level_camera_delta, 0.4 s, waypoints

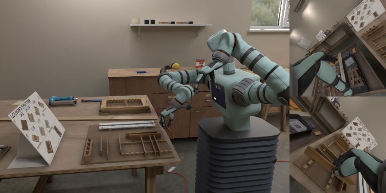R 113 511 1200, 0 100 0, -99 0 -13, 1, tips 12 32 105, 21 44 106, 5 47 105. L 242 241 948, 0 100 0, 89 -1 46, 81, tips 13 10 103, 18 -89 104, 3 -90 105. Base. Camera 1441, 0 28 96, 100 0 0

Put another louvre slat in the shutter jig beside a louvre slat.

R397500605496504513499t503513495i497493497m499496498 L500500500 B500500500
